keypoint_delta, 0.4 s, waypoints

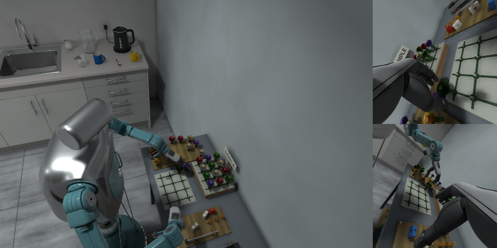R 16 1231 567, 3 97 26, 10 -26 96, 96, tips 15 -12 123, 21 106 124, 4 106 125. L 12 1320 963, 12 98 16, -94 6 33, 47, tips 15 -15 125, 21 -77 126, 4 -78 126. Base. Camera 1424, 5 70 71, 100 -6 0

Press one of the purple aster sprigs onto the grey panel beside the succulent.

R500500500t500500500i500500500 L531497541478504430498502483t500504500i500496499m500496499 B500500500
